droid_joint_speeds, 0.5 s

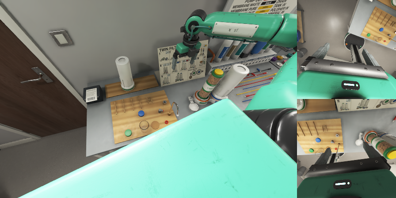R joints 116 74 -119 114 -85 84 41, 490 -421 331, -1 0 -100, -5 -100 0, 107. L joints -10 129 33 123 132 -84 46, 403 298 549, 0 0 -100, 0 -100 0, 110. Torso joints 832. Base. Head -25 57. Camera 117 -31 750, 49 -24 -84, -43 -90 0

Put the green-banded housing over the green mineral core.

[-0.17, -0.50, 0.09, -0.28, 0.10, -0.15, -1.63, 0.02, 0.01, 0.00, 0.00, 0.00, 0.00, 0.00, 0.00, 0.00, -0.002, 0.000, 0.000, 0.000, 0.00, 0.00]
